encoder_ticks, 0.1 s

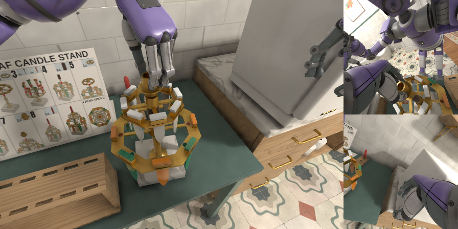R joints 101 52 -23 124 76 -112 38, 460 -221 1074, 0 0 -100, 97 25 0, 41, tips 15 19 124, 23 75 125, 7 75 126, -10 40 66. L joints 127 36 -67 90 131 -103 -63, 437 90 1061, -1 2 -100, 66 75 0, 22, tips 14 -27 124, 23 -65 125, 6 -64 126, -10 -43 56. Torso joints 337. Base. Camera 192 11 1219, 70 10 -71, 14 -99 0
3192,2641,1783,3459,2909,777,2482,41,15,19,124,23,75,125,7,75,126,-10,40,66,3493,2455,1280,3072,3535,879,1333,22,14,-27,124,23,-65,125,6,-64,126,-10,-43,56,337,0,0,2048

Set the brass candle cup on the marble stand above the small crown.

3203,2638,1782,3455,2912,771,2483,41,15,18,124,23,75,125,7,74,126,-10,40,66,3519,2454,1254,3065,3547,876,1314,23,14,-27,124,24,-66,125,6,-65,126,-10,-42,56,333,0,0,2048
